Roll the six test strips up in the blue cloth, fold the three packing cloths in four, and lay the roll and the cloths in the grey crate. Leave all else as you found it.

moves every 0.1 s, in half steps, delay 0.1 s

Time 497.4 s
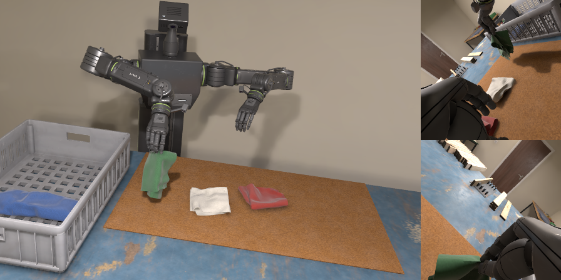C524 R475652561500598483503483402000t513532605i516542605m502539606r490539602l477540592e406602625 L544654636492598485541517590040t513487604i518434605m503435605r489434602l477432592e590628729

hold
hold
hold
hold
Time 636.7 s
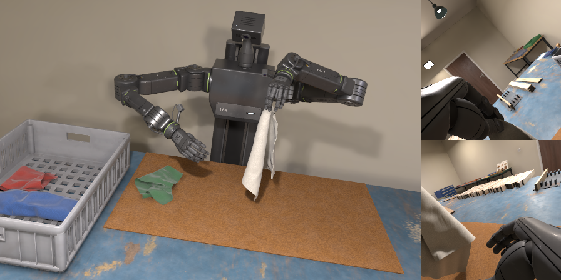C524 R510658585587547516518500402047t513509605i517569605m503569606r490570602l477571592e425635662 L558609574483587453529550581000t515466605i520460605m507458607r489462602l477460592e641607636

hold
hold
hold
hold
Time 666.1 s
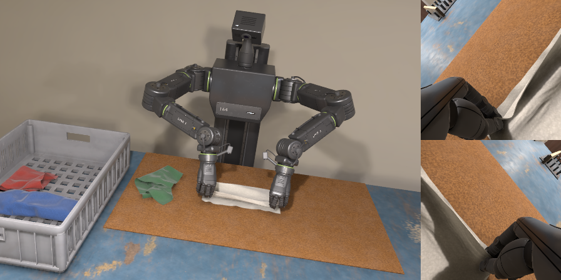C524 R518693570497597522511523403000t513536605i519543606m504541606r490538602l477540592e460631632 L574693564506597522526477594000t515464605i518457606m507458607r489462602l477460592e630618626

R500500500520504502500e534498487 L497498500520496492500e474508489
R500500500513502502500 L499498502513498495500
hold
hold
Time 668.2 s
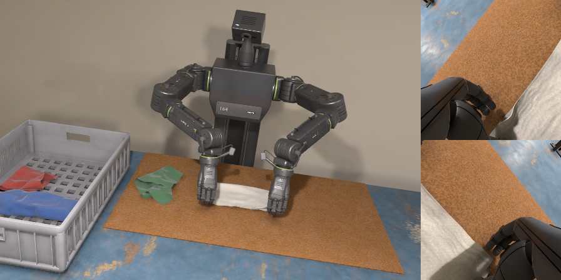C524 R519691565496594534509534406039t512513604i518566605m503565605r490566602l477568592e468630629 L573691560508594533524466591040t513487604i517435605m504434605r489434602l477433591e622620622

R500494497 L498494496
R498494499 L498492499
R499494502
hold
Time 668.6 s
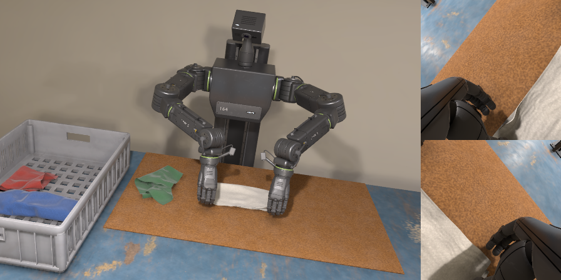C524 R519690564496594534509534406039t512513604i518566605m503565605r490566603l477568592e469630629 L573690559508594533524466591040t513487604i517435605m504434605r489434602l477433591e621620622

hold
hold
R499486502498498499500t500497500i500503500m500503500r500503500l500503500 L500490503497500500500
R499470502491496499500t500494500i500506500m500506500r500506500l500506500 L502480501494500501500
R497448500485492497500 L503464500489502502500e510476510
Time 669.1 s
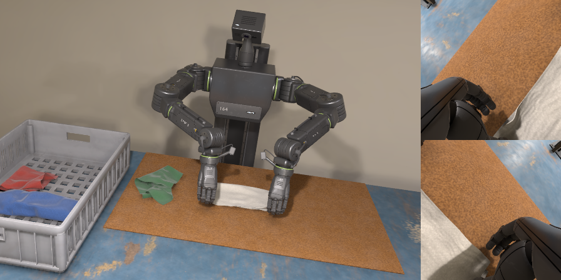C524 R519690564496594533509534406040t512513604i518566605m503566605r490566603l477569592e469630629 L573690559508594533524466591040t513487604i517435605m504434605r489434602l477433591e621620622

R497432500478488497500e470466511 L506452499485504504500
R501430506479478495500 L509438501481506506500
R506440512479470495500 L515430506480508508500
R510456517485464494500 L527434514480514508500
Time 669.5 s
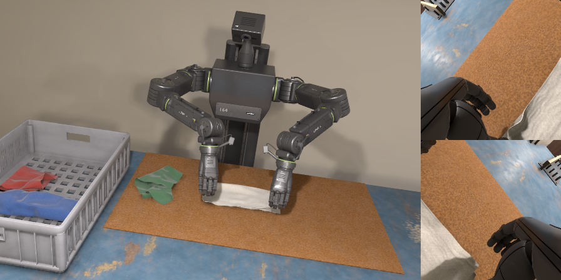C524 R519680563496597523516523404051t512508604i518571605m503571605r490572602l477574592e464625631 L573683558507597525526474593040t513487604i517435605m504434605r489434602l477433591e625615625

R513470519487462494500 L538444527480518508500
R515480520492462494500 L546458535481524509500
R517486522492462494500 L552468544484526508500
R517490524493460495500 L554474548486528510500e577506557
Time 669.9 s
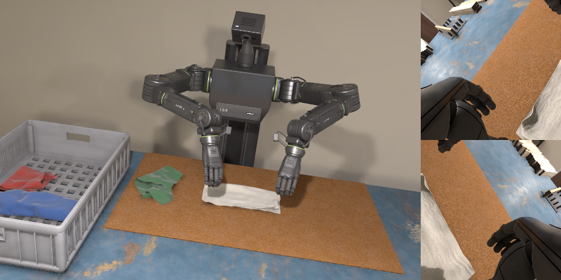C524 R521674566495599514538514409051t512507604i518571605m503571605r490572602l477574592e459624633 L579673561504599512536487592040t513487604i517435605m504434605r489434602l477433591e637612632

R517492524493460495500 L556476549489528509500
R517492524495460494500 L556478549489528509500
R517494524495460494500 L556480549489528509500
R515494523495460494500 L554478548487528508500
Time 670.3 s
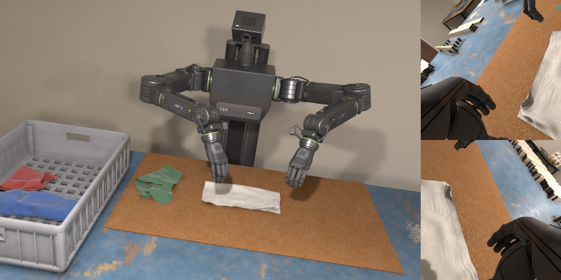C524 R524672569496600508559509420051t512507604i518571605m503571605r490572602l477574592e456625634 L588669569500600504551497586040t513487604i517435605m504434605r489434602l477433591e650613642

R515494523493460495500 L551478546487526508500
R515492523493462495500 L548480544490524507500
R515494523496462495500 L543482540491522506500
R513496519496466495500 L539484535494520505500
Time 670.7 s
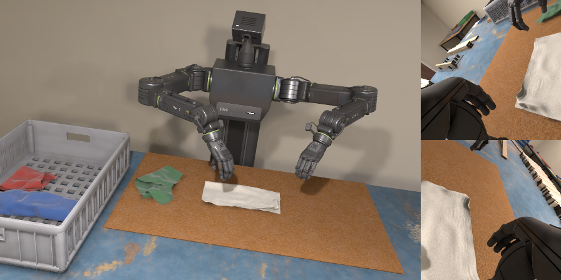C524 R527671573497600504576505436051t512507604i518571605m503571605r490572602l477574592e454627635 L598665576495600496564506576040t513487604i517435605m504434605r489434602l477433591e660618654

R512496518496470495500 L532486530494518505500
R508496516495474497500 L528488527494516505500
R507496515497478498500 L523490523495512504500
R505496511498484499500 L516490519496510502500
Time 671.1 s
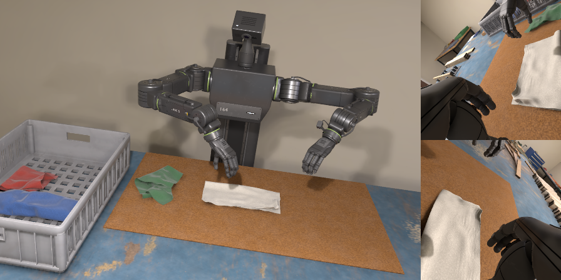C524 R530671576499600501587501451051t512507604i518571605m503571605r490572602l477574592e454630635 L604663581491599493572512568040t513487604i517435605m504434605r489434602l477433591e665622662

R504496508498490499500e505498496 L512494514
Re505496496 L506496509499504502500
L502498504
hold
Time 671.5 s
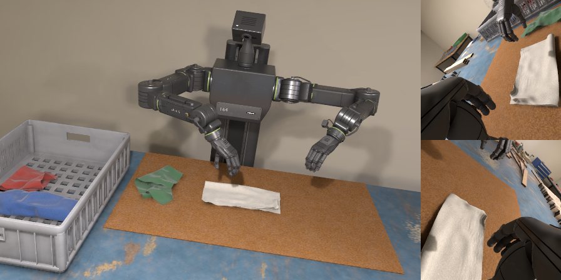C524 R531670577500600500591500458051t512507604i518571605m503571605r490572602l477574592e454630635 L607662584489599491575514565040t513487604i517435605m504434605r489434602l477433591e667623666

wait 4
L498498503
R496500502 L496498502
hold
hold
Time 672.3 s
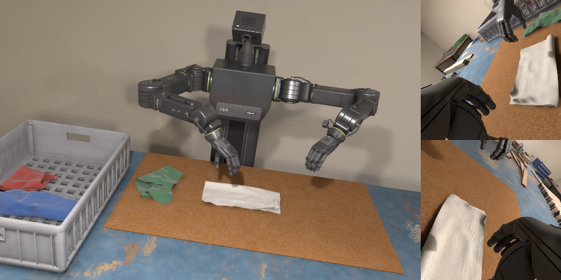C524 R531670577500600500591500458051t512507604i518571605m503571605r490572602l477574592e454630635 L607662584489599491575514564040t513487604i517435605m504434605r489434602l477433591e667623666

R498498503 L498498503
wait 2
R507504505500494500500
R517510504500488500500
R531520505500480500500
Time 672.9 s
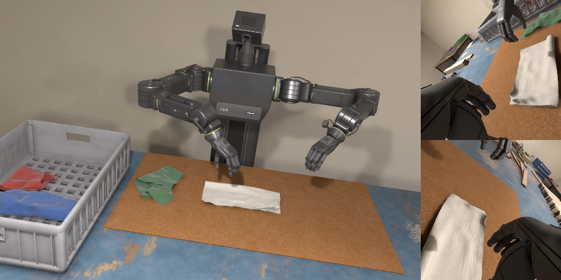C524 R531670577500600500591500459051t512507604i518571605m503571605r490572602l477574592e454630635 L606662584489599491575514564040t513487604i517435605m504434605r489434602l477433591e667623666

R540526506500476500500
R546532508500472500500
R549532507500470500500
R549534507500470500500
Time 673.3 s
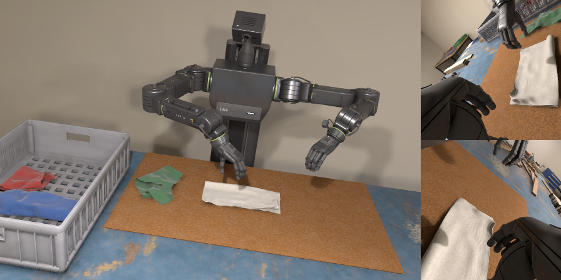C524 R537675578499600500596501471051t512507604i518571605m503571605r490572602l477574592e459633632 L606662584489599491575514564040t513487604i517435605m504434605r489434602l477433591e667623666

R546536508498472499500
R539542508498476499500
R528548505498482499500e535526493
R515554503500490500500e524526497
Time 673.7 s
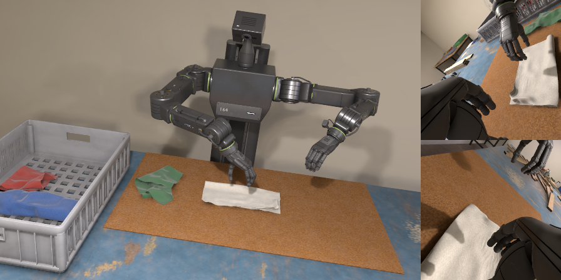C524 R545681579500600500599500488051t512507604i518571605m503571605r490572602l477574592e468638630 L606662584489599491575514564040t513487604i517435605m504434605r489434602l477433591e667623666

R506554502e518526498
R500550503e508524503
R499542504
R498532503
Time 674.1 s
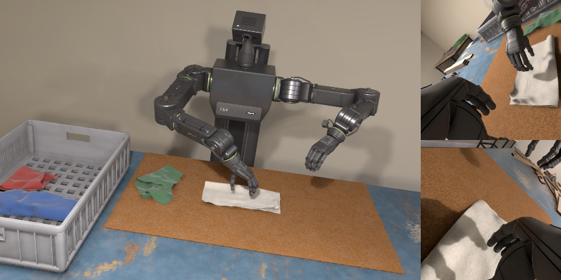C524 R547691579500600500600500492051t512507604i518571605m503571605r490572602l477574592e471642629 L606662584489599491575514564040t513487604i517435605m504434605r489434602l477433591e667623666

R499522502
R497512500
hold
hold
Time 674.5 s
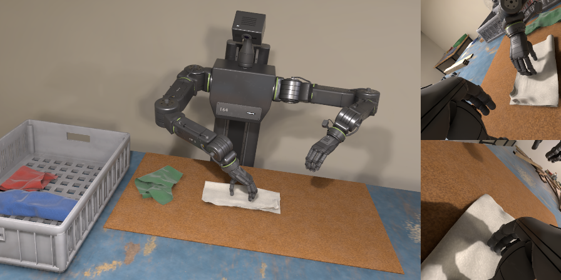C524 R547695579500600500600500492051t512507604i518571605m503571605r490572602l477574592e471645630 L606662584489599491575514564040t513487604i517435605m504434605r489434602l477433591e667623666

hold
Rt500504500i500496500m500497500r500497500l500498500
Rt500506500i500494500m500495500r500495500l500496500
hold
Rt500505500i500495500m500495500r500495500l500497499
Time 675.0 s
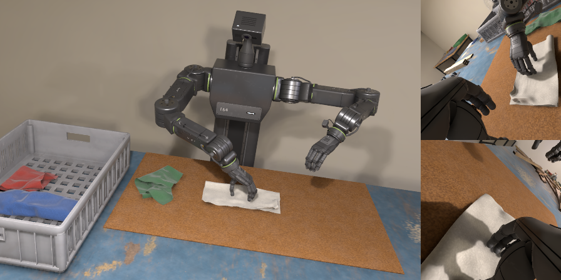C524 R547695579500600500600500492045t513510604i518568605m503569605r490568603l477570592e471645630 L606662584489599491575514564040t513487604i517435605m504434605r489434602l477433591e667623665

Rt500504500i500495500m500496500r500495500l500497500
Rt500504500i500495500m500496500r500494500l500496500
Rt500504500i500495500m500496500r500494500l500495500
Rt500504500i500495500m500496500r500494500
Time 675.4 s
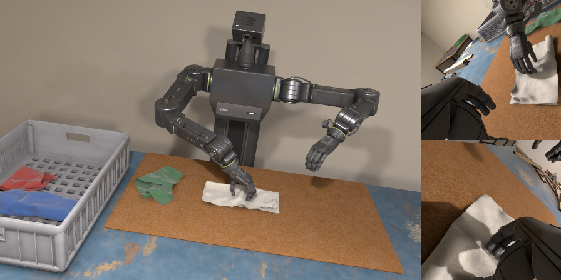C524 R547695579500600500600500492037t512514605i518564605m503564605r490562603l477566592e471645630 L606662584489599491575514564040t513487604i517435605m504434605r489434602l477433591e667623665

Rt500505500i500495500m500496500r500494500l500496500
Rt500505500i500495500m500496500r500494500l500495500
Rt500505500i500495500m500496501r500494500
Rt500506500i500495500m500496501r500494500l500495500
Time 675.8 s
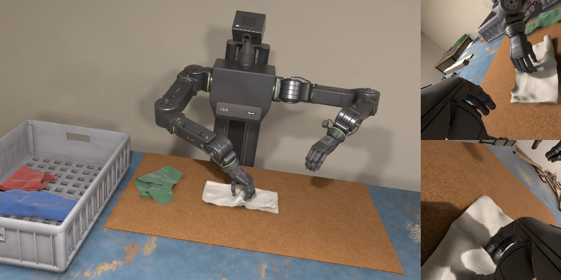C524 R547695579500600500600500492029t512517605i518560605m503559605r490554603l477560592e471645630 L606662584489599491575514564040t513487604i517435605m504434605r489434602l477433591e667623665

Rt500506500i500494500m500495500r500494500l500495500
Rt500506500i500494500m500494500r500494499l500495500
Rt500506500i500494500m500494500r500494499l500495500
Rt500507500i500493500m500495500r500494500l500495500
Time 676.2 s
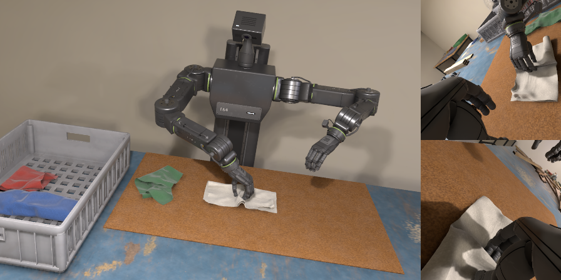C524 R547695579500600500600500492019t512522605i518554606m503553606r490547602l477554592e471645630 L606662584489599491575514564040t513487604i517435605m504434605r489434602l477433591e667623665

Rt500507499i500493499m500494499r500495500l500495500
Rt500508499i500492499m500494499r500495500l500495500
Rt500507499i500493499m500495500r500495500l500495500
Rt500506500i500494500m500496501r500497500l500495500
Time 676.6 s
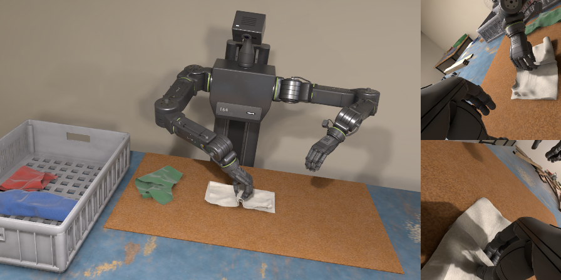C524 R547695579500600500600500492006t512528605i518548606m503546605r489541602l477548592e471645630 L606662584489599491575514564040t513487604i517435605m504434605r489434602l477433591e667623665

Rt500506500i500493499m500495500l500495500
Ri500492498m500494499l500494500
Rt500503499m500493499
Rt501511497i499494498m500496498
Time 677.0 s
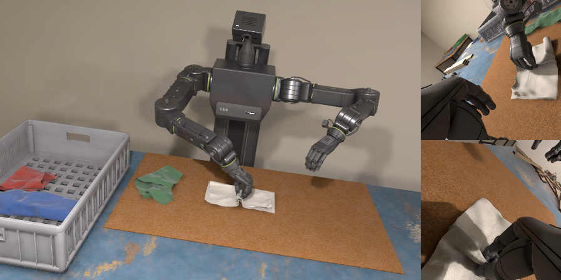C524 R547695579500600500600500492001t512529606i518543606m503543606r489539603l476542592e471645630 L606662584489599491575514564040t513487604i517435605m504434605r489434602l477433591e667623665

Rt501516495i499493497m500496498
Rt502519494i499492497m501496497
hold
hold
hold
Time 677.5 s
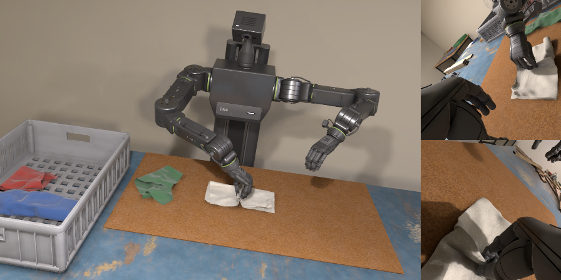C524 R547695579500600500600500492001t513529606i519543606m504543606r489539602l476540592e471645630 L606662584489599491575514564040t513487604i517435605m504434605r489434602l477433591e667623665

Ri498492497
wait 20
R498492503t502520493i498490496
R498482503t503527489i498487494m500492496
R499470502t503529488i498486494
R500464503
R500460503
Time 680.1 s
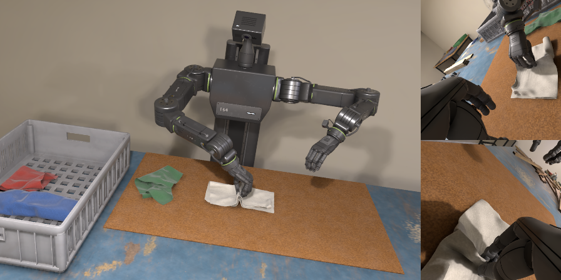C524 R547693579499600500600501492000t512530606i519543606m503543606r489539602l476540592e471644630 L606662584489599491575514564040t513487604i517435605m504434605r489434602l477433591e667623665

R499460504m501491496
R498460503t503530487
R499464502
R499468502
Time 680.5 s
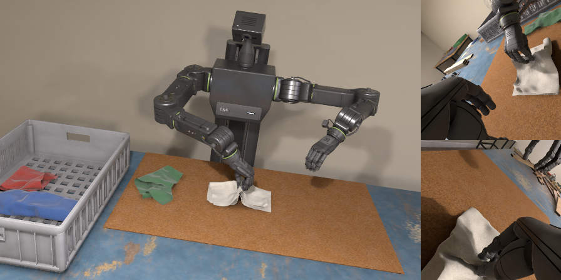C524 R547686579499600500600501492000t512529606i521541605m503544607r489539602l476540592e470641629 L606662584489599491575514564040t513487604i517435605m504434605r489434602l477433591e667623666

R499474502
hold
hold
hold
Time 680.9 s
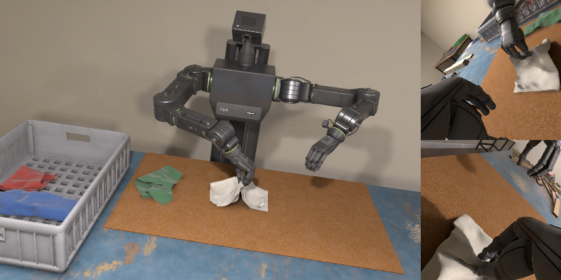C524 R547682579499600500600501492000t512529606i521541605m502544607r489539602l476540592e470638629 L606662584489599491575514564040t513487604i517435605m504434605r489434602l477433591e667623666

hold
R498488503
R496476502500502500500
R495466504
R493462503500504500500e496476499
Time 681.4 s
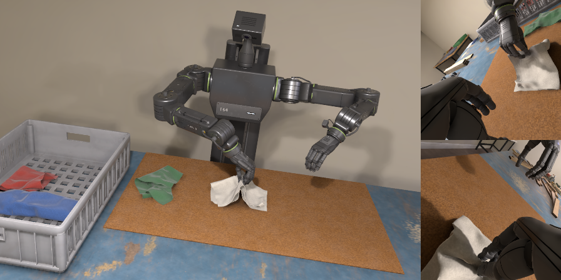C524 R547680579500600500600500492000t512529606i521541605m502544607r489539602l476540592e470638629 L606662584489599491575514564040t513487604i517435605m504434605r489434602l477433591e667623666

R493460503
R493460503500504500500
R495466504
R496472502
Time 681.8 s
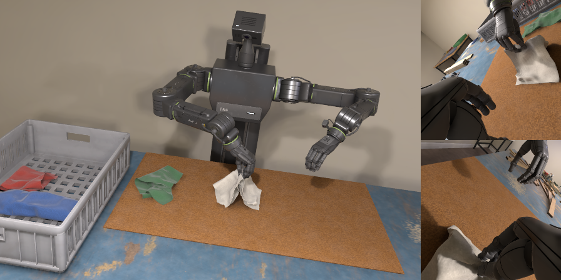C524 R546674579499600500599501490000t512529606i521540605m502544607r489539602l476540592e469634629 L606662584489599491575514564040t513487604i517435605m504434605r489434602l477433591e667623666

hold
hold
hold
R498498503
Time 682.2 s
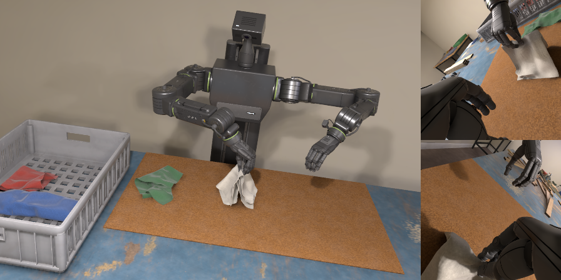C524 R546670579499600500599501489000t512529606i521540605m502544607r489539602l476540592e469632629 L606662584489599491575514564040t513487604i517435605m504434605r489434602l477433591e667623666

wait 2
R496488502500502497500
R496476502
R494462501500504497500
R494456501500504497500
R494452501499508494500
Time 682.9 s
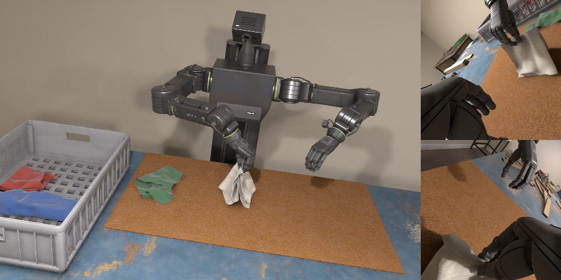C524 R546667579501600500599499488000t512529606i521540605m502544607r489539602l476540592e468631629 L606662584489599491575514564040t513487604i517435605m504434605r489434602l477433591e667623666

R493452500499512494500
R491458499497518493500
R491466496497522493500e484478506
R491474496497526493500
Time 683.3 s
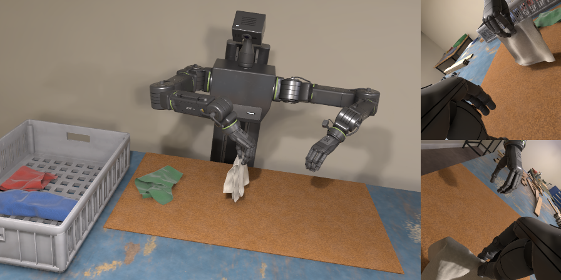C524 R545660578503600499598497481000t512529606i521540605m502544607r489539602l476540592e466628630 L606662584489599491575514564040t513487604i517435605m504434605r489434602l477433591e667623666

R491478496496526495500
R490482497498528496500
R491484499498528496500
R492488497499528494500
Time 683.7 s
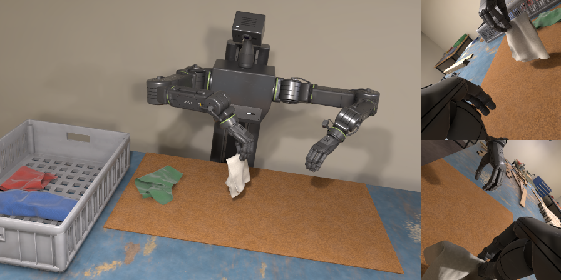C524 R544656577506600497594493467000t512530606i521540605m502544607r489539602l476540592e462624632 L606662584489599491575514564040t513487604i517435605m504434605r489434602l477433591e667624666

R492488497497526493500
R492488497497526493500
R491488496496526495500
R492488497498526496500
